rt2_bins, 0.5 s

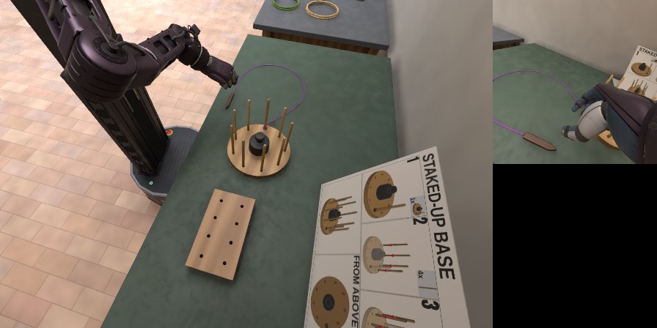R 400 -103 135, 12 36 -93, 97 -22 4, 17, tips 12 19 105, 13 60 105, 5 36 63, -8 34 56, -18 33 50. Base. Camera 518 -707 628, -5 51 -86, 99 11 1

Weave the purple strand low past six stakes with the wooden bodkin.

0 118 142 76 146 131 137 201 128 128 128 128 128 128 128 128 128 128 128 128 128 128 128 128 128 128
